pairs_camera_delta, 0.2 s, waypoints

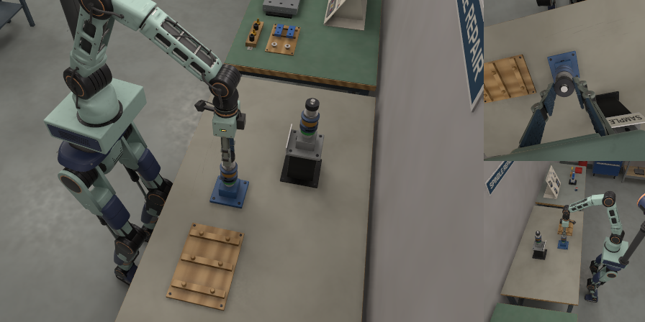R -40 -21 1317, 1 64 77, 18 -76 63, 39. Base. Camera 2061, 0 -64 -77

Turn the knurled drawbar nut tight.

position x=-2 y=+0 z=-1 rotation rx=+0.0 ry=+18.2 rz=+21.9 grip=-9 | base forward=+0 left=+0 turn_left=+0.0
